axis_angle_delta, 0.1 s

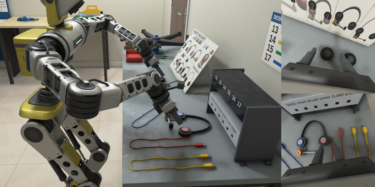R 530 -172 94, 55 15 -82, 27 -96 0, 30. L 464 394 59, 55 16 -82, 29 -96 1, 76. Base. Camera 434 -986 616, -5 89 -46, 100 7 1

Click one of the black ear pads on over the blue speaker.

right position: 0.0 0.0 0.0
left position: -0.3 0.4 -0.5; rotation: 0.33 0.27 0.90 1.3
base: 0.0 0.0 0.0
